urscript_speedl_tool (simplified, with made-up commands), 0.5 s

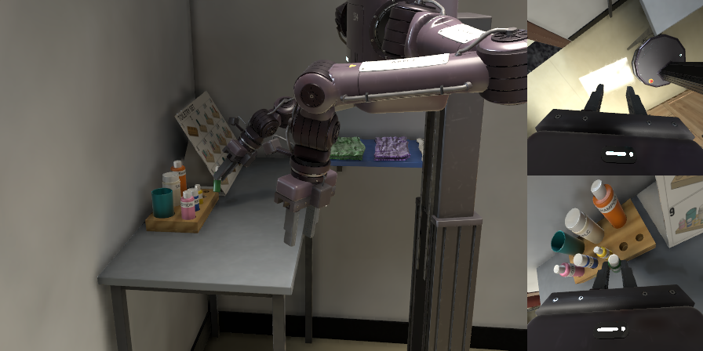R -143 578 1711, -65 76 0, 42 36 84, 21. L 55 456 1006, -12 98 12, 71 0 70, 41. Base. Camera 688, -1 32 95, 100 2 0

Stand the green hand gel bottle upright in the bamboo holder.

right: speedl(in_tool([0.041, 0.006, 0.032, -0.14, 0.04, -0.63]), a=5)
right: rq_move(222)
left: speedl(in_tool([0.000, 0.000, 0.000, 0.00, 0.00, 0.00]), a=5)
left: rq_move(160)
set_base([0.000, 0.000, 0.000])
